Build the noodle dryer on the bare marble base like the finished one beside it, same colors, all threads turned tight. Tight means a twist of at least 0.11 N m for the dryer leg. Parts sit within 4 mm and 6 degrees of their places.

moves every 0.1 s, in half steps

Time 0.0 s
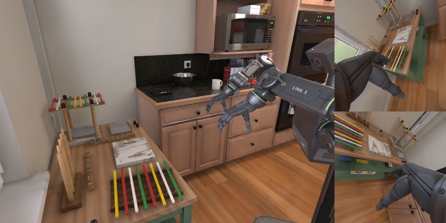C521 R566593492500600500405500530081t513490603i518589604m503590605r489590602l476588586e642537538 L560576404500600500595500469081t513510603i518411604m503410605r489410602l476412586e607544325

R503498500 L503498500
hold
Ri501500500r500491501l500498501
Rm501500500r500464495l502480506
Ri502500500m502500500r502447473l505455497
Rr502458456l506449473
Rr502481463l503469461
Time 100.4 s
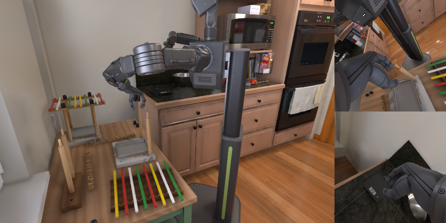C521 R492537654500600500435500576018t513524604i520555605m505555605r491534555l482533550e582508640 L460576469503600498421501439032t513483605i519438606m505438605r492466555l482467548e486515406

L408488447500416500500l500500502
L412494452500414503500
L416496453500414503500
L420496455500414503500
L422498454500414503500
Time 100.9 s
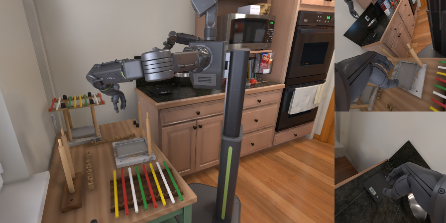C521 R491537654500600500435500576018t513524604i520555605m505555605r491534555l482533550e582508640 L442575459504600500468501405032t513483605i519438606m505438605r492466556l482467550e493519401

L423498455500416503500
L423498458498414501500
L423500458497414503500
L423500458497414503500
L423498458498414504500
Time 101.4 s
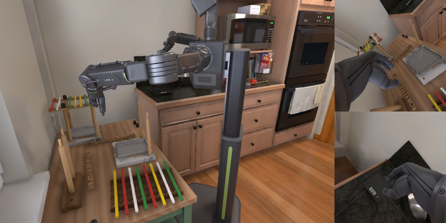C521 R491537654500600500435500576018t513524604i520555605m505555605r491534555l482533550e582508640 L425575450503600501531500405032t513483605i519438606m505438605r492466556l482467550e496520399

L421498457498414504500
L418498456498414504500
L416500453497416503500
L410502453497416503500
L406506451497416503500
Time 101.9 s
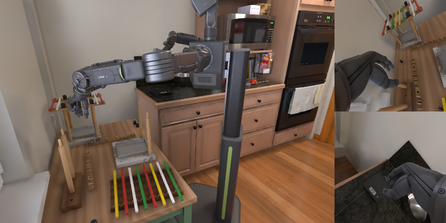C521 R491537654500600500435500576018t513524604i520555605m505555605r491534555l482533550e582508640 L404575439501600501585499448032t513483605i519438606m505438605r492466556l482467550e493519400

L402512449497418503500
L405520450497424503500
L424530460497444503500
L447536474497466503500
L473528486
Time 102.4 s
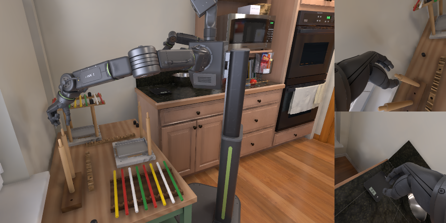C521 R491537654500600500435500576018t513524604i520555605m505555605r491534555l482533550e582508640 L387580430501600500599499490032t513483605i519438606m505438605r492466556l482467550e481517409

hold
hold
hold
hold
hold
hold
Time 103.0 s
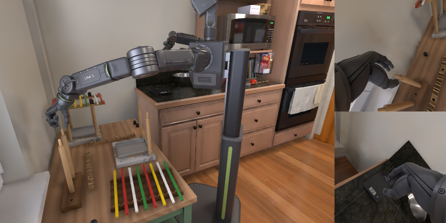C521 R491537654500600500435500576018t513524604i520555605m505555605r491534555l482533550e582508640 L386581430500600500600500491032t513483605i519438606m505438605r492466556l482467550e480517410

L503512500
L502524499
L503538497
L502544499
L503548500
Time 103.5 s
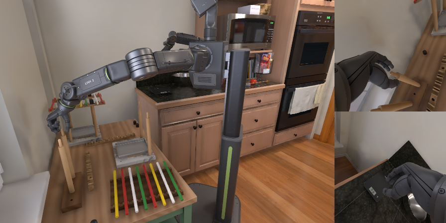C521 R491537654500600500435500576018t513524604i520555605m505555605r491534555l482533550e582508640 L386588430500600500600500491032t513483605i519438606m505438605r492466556l482467550e479519411

L503548500
L503544500
L503536500
L503522500
hold
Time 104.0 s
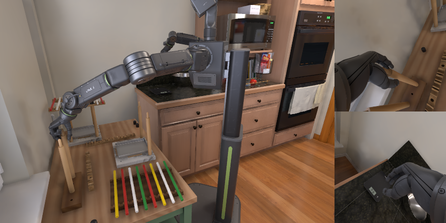C521 R491537654500600500435500576018t513524604i520555605m505555605r491534555l482533550e582508640 L386597430500600500600500491032t513483605i519438606m505438605r492466556l482467550e477522413

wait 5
L503496500
hold
hold
hold
L503500500t500496500i500503500m500502500
Lt500494500i500506500m500505500
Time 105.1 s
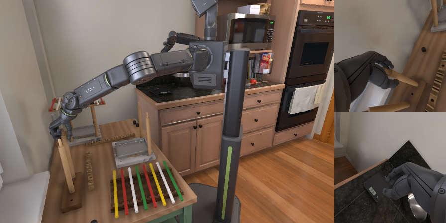C521 R491537654500600500435500576018t513524604i520555605m505555605r491534555l482533550e582508640 L386596430500600500600500491032t513483605i519439606m505438605r492466556l482467550e477522413

hold
Lt499495500i500506500m500505500
Lt499495500i500506500m501505500
Lt500495500i500506500m501505500
Lm500505500
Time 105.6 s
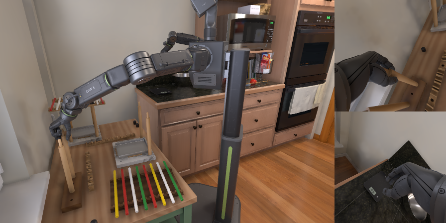C521 R491537654500600500435500576018t513524604i520555605m505555605r491534555l482533550e582508640 L386597430500600500600500491016t512475605i520447606m506446605r492466556l482467550e477522413

Lt500498499i500502499m500501500
Lt501492498i500504499m500502499r500500499
L503496500t501486496i499507498m500504498r500500497l500500498
L503480500t502482494i499509497m499506497l501500498
L504460505t502484495
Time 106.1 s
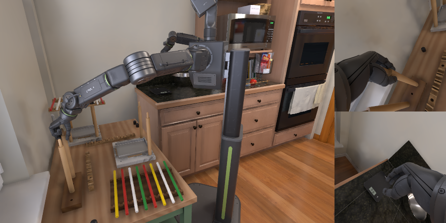C521 R491537654500600500435500576018t513524604i520555605m505555605r491534555l482533550e582508640 L386596430500600500600500491014t512474605i520448606m506448605r492466554l482467549e477522413

L510444521500502500500t502484495i498510497m500507497r500500498l501499498
L520438546500508500500r500500498
L536448580500514500500r500500498l500500498e514476488
L546464610500520500500
L555480629500524500500r500500498l500500498
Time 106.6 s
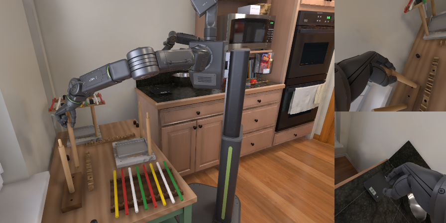C521 R491537654500600500435500576018t513524604i520555605m505555605r491534555l482533550e582508640 L390586439500600500599500485013t512474605i520449606m506448605r492466551l483467546e480518410

L557492638502528499500
L559498641502530499500
L559502641502532499500i498510496r499499498l500499499e474490528
L559504641502532499500e466486537
L560504638502530499500
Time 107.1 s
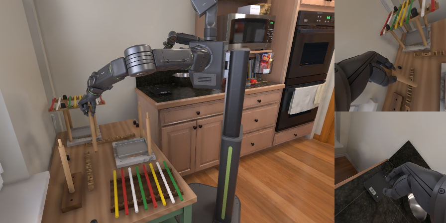C521 R491537654500600500435500576018t513524604i520555605m505555605r491534555l482533550e582508640 L403585472500600500593500463013t512474605i520449606m506448605r491465548l482466544e477516414

L560506638500528500500
L558510637500528500500t503484495r500499499l500499499
L555520629500524500500
L549528616502520499500e455506567
L537536584502514499500e464512557
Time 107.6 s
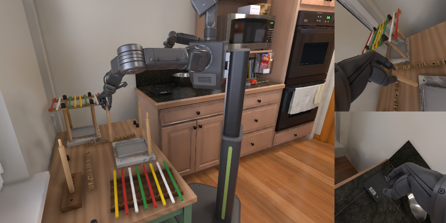C521 R491537654500600500435500576018t513524604i520555605m505555605r491534555l482533550e582508640 L414587499500600499585500447013t512474605i520449606m506448605r491465547l482465543e467516426

L524536553e475514542
L514526522e488510520
hold
hold
hold
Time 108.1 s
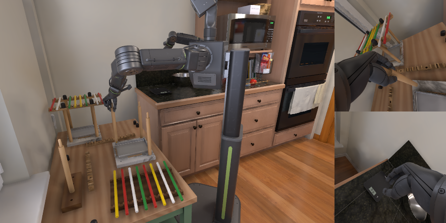C521 R491537654500600500435500576018t513524604i520555605m505555605r491534555l482533550e582508640 L418593508500600500582499443013t512474605i520449606m506448605r491464547l482465543e464518431

hold
hold
hold
L500500497
hold
L500500497
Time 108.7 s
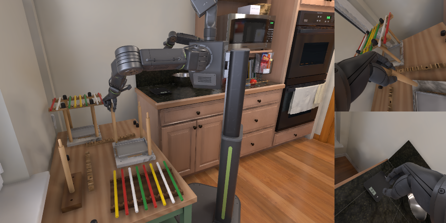C521 R491537654500600500435500576018t513524604i520555605m505555605r491534555l482533550e582508640 L418593508500600500582499443013t512474605i520449606m506448605r491464547l482465543e464518431

hold
hold
L503502497
L506506498
L506510498
L503510497
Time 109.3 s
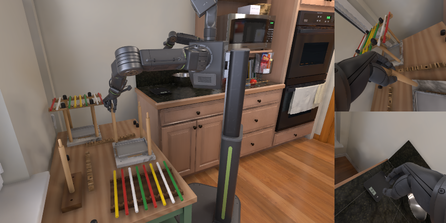C521 R491537654500600500435500576018t513524604i520555605m505555605r491534555l482533550e582508640 L418594508500600500582499443013t512474605i520449606m506448605r491464547l482465543e464518431

L502506499
hold
hold
hold
L502502499
L502504499
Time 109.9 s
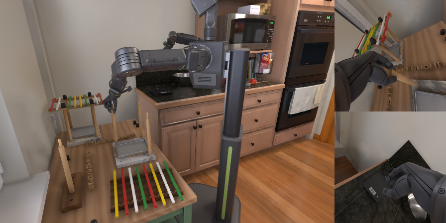C521 R491537654500600500435500576018t513524604i520555605m505555605r491534555l482533550e582508640 L418595508500600500582499443013t512474605i520449606m506448605r491464547l482465543e464519431

L502506496503500500500
L500506494503506500500
L502504493502532499500
L503502497502560499500e500486503
L503502497500578500500e500494503
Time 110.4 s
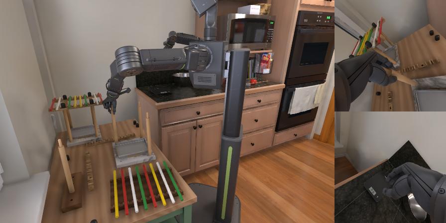C521 R491537654500600500435500576018t513524604i520555605m505555605r491534555l482533550e582508640 L418596507501600500567499426013t512473605i520449606m506448605r491464547l482465543e464518431

L500502497500582500500e498522501
L500502497501586502500
L502502499502592499500
L503502500503598500500i498511496m499505498r500499500
L503502500503600500500
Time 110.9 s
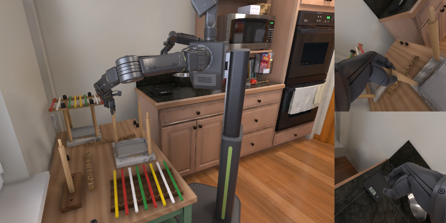C521 R492537654500600500435500576018t513524604i520555605m505555605r491534555l482533550e582509640 L418596507501600499507499400013t513474605i520449606m505448604r492464547l482465543e464526432

L503502500503586500500
L503500500502554499500
L504500499502524499500
hold
hold
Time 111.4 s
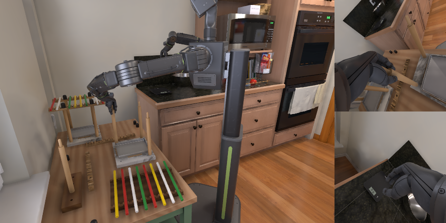C521 R491537654500600500435500576018t513524604i520555605m505555605r491534555l482533550e582509640 L418596507501600500476501403012t513474605i520449606m505449604r492464547l482465543e462531438

hold
Lt501491497i499506498m500503499
L502500499t500499500i500501500m500501500
Lt500501500i500499500m500499500
L502496499t500501500i500498500m500498500
L503482497t500501500i500498500m500497500
L502464499t500502500i500497500m500497500e499478498
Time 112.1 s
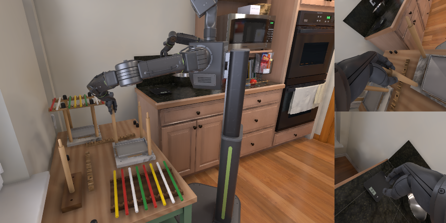C521 R491537654500600500435500576018t513524604i520555605m505555605r491534555l482533550e582509640 L418595507501600500476500403018t513476605i521446606m505446605r492464547l482465543e462531438

L502446499t500507499i500492499m500492500r500500501l500501501
L502432496500498500500i500492500r500502505l500502504
L496422474500490500500t500505500r500501503l500501503
L490418445500476500500i499498500r500501505l501501504
L482434405500458500500r500501504l501501503
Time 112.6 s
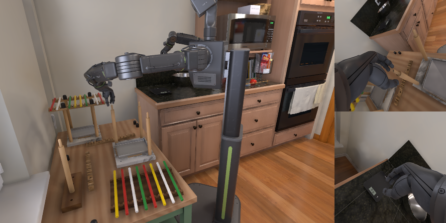C521 R491537654500600500435500576018t513524604i520555605m505555605r491534555l482533550e582508640 L416580502501600500485500401032t512483605i520438605m505439605r492465552l482467547e464523432

Re497498500 L478454372500444500500m501500501r500501504l501501503e554474409
L473474350500432500500r500500502e566482405
L470484344500424500500r500500501l500500501e573488412
L470492347500420500500l500500501e572496421
L470496350500418500500e571500435
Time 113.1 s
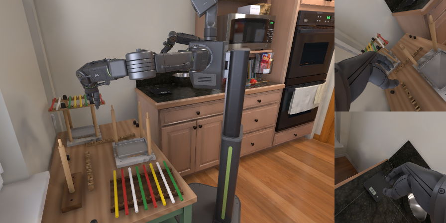C521 R491537654500600500435500576018t513524604i520555605m505555605r491534555l482533550e582508640 L410575473501600501532500405033t512483605i520438605m506438606r492466555l482467550e478520412

L471498351500416500500e566502444
L471498351498416501500e559502452
L471496351498416501500
L471498349498416501500
L470500347498418501500
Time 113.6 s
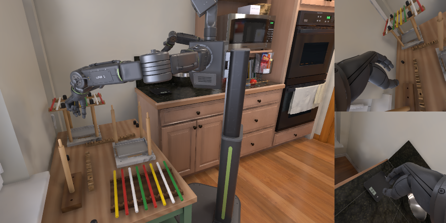C521 R491537654500600500435500576018t513524604i520555605m505555605r491534555l482533550e582508640 L403574437500600501586500448033t512483605i520438605m506439606r492466555l482467550e491520402

L470504347497424500500
L471512354497434500500
L473522369497444500500
L480530399498462501500
L487534432498478501500
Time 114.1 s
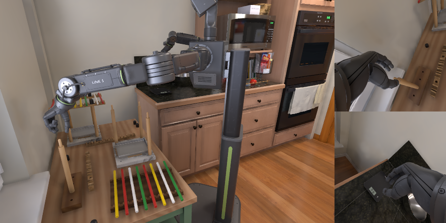C521 R491537654500600500435500576018t513524604i520555605m505555605r491534555l482533550e582508640 L397579409500600501599500489033t512483605i520438605m506439606r492466555l482467550e493521400

L493526467
hold
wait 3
L503498500
hold
L504498502
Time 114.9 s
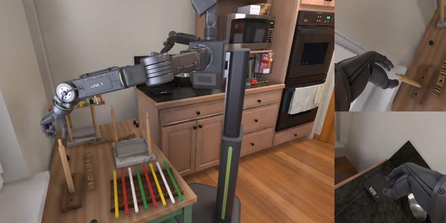C521 R491537654500600500435500576018t513524604i520555605m505555605r491534555l482533550e582508640 L396581406500600500600500491033t512483605i520438605m506439606r492466555l482467550e492522401

hold
hold
hold
L501510502
L501524502
L501538502
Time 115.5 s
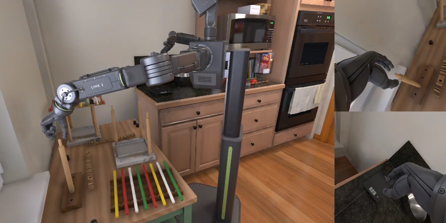C521 R491537654500600500435500576018t513524604i520555605m505555605r491534555l482533550e582508640 L396583407500600500600500491033t512483605i520438605m506439606r492466555l482467550e492522401

L501544502
L503548500
L503548500
L503542500
L503536500
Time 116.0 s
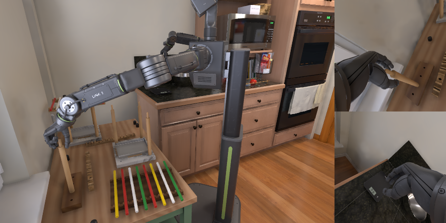C521 R491537654500600500435500576018t513524604i520555605m505555605r491534555l482533550e582508640 L396593407500600500600500491033t512483605i520438605m506439606r492466555l482467550e489524403

hold
L502508499
hold
L503500500
hold
Lt500496500i500502500m500504500
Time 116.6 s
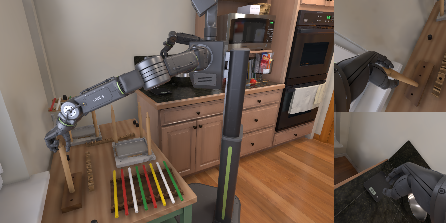C521 R491537654500600500435500576018t513524604i520555605m505555605r491534555l482533550e582508640 L396596407500600500600500491033t512483605i520438605m506439606r492466555l482467550e488525404

Lt500494500i500505500m500506500
L503500500t500494500m500506500
Lt500495500i500505500m500506500
Lt500495500i500505500m500506500
Lt500495500i500505500m500506500
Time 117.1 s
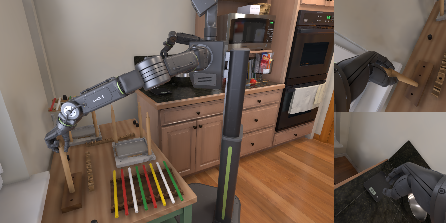C521 R491537654500600500435500576018t513524604i520555605m505555605r491534555l482533550e582508640 L396597407500600500600500491016t513476605i520446605m506448606r492466555l482467550e488525404

Lt500499500i500505500m500502499
hold
Lt500492498i500502499m499505498
Lt501485496i499503499m499507498r500500498l500500498
L501494502i499503498l501500498
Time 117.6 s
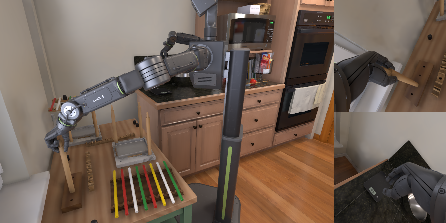C521 R491537654500600500435500576018t513524604i520555605m505555605r491534555l482533550e582508640 L396597407500600500600500491013t513474605i520447605m505449606r492466554l482467549e488525404

L503476500i499505498r500500497
L507456505500502500500t501488496l501500498
L523438527500508500500r500500498
L542432556500514500500r500500498l500500498
L566448591500524500500
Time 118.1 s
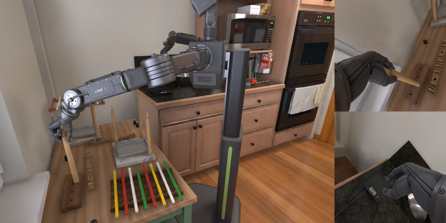C521 R491537654500600500435500576018t513524604i520555605m505555605r491534555l482533550e582508640 L399588411500600500599500487013t513474605i520447605m505449606r492466551l483467547e493523400

L584468615500532500500t501487496i499507498m500508497r500500498l500500498
L596488629500538500500t501485495i499508498r500500498
L598498634502540499500m500508496r500500498l500499498
L599504636502542499500r500499498
L598508634502540499500
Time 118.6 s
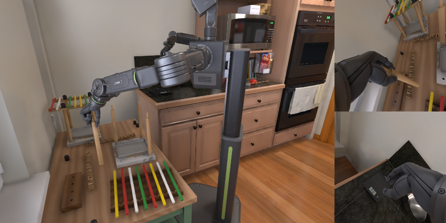C521 R491537654500600500435500576018t513524604i520555605m505555605r491534555l482533550e582508640 L420585440499600499591500459012t513474605i520447605m505450606r492466548l482466544e504521395

L596518629502536499500l500499499
L588528617503532497500
L567540588503522497500
L543544558503514497500m500508497r499499499l500499500
L523532527
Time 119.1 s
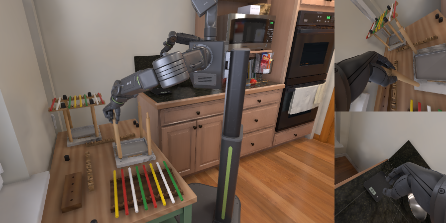C521 R491537654500600500435500576018t513524604i520555605m505555605r491534555l482533550e582508640 L435592460500600500582500443013t513474605i520447605m505450606r492465547l482465543e503522396

L512516511502504499500t500489497i499506498m500506498
Lr500499500
hold
Li499505498
hold
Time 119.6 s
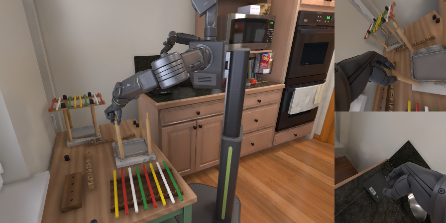C521 R491537654500600500435500576018t513524604i520555605m505555605r491534555l482533550e582508640 L436593461500600501582500442013t513474605i520448605m506450606r491464547l482465543e502522396

L502502499500500503500
L502504496498500504500
L502504496498500504500
hold
hold
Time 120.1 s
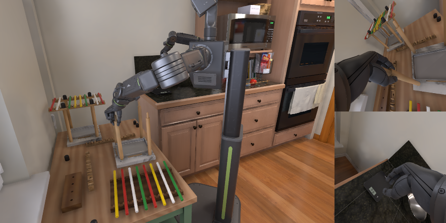C521 R491537654500600500435500576018t513524604i520555605m505555605r491534555l482533550e582508640 L435594461498600500582501442013t513474605i520447605m506450606r491464547l482465543e502522396

hold
hold
hold
L502500499
hold
hold
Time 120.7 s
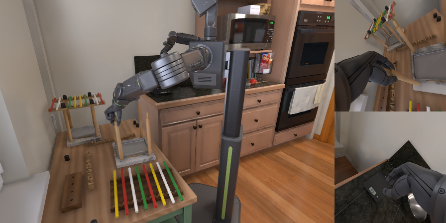C521 R491537654500600500435500576018t513524604i520555605m505555605r491534555l482533550e582508640 L435594460498600500582501442013t513474605i520447605m506450606r491464547l482465543e502522396

L502500499497500503500
L502500499495500504500
hold
hold
hold
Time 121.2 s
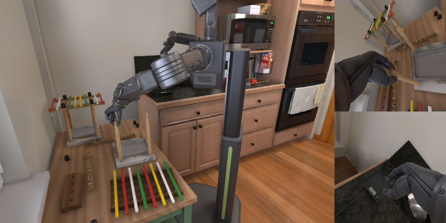C521 R491537654500600500435500576018t513524604i520555605m505555605r491534555l482533550e582508640 L435594460497600498582501442013t513474605i520447605m506450606r491464547l482465543e502522396

hold
L503500497
L502502496
L502506496
hold
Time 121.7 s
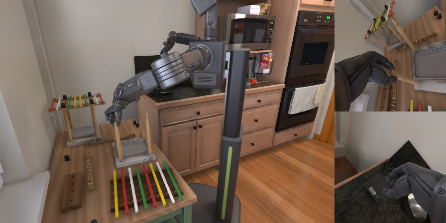C521 R491537654500600500435500576018t513524604i520555605m505555605r491534555l482533550e582508640 L435595460497600498582501442013t513474605i520447605m506450606r491464547l482465543e502522396

L503502500
hold
hold
hold
L502502499
L502504499
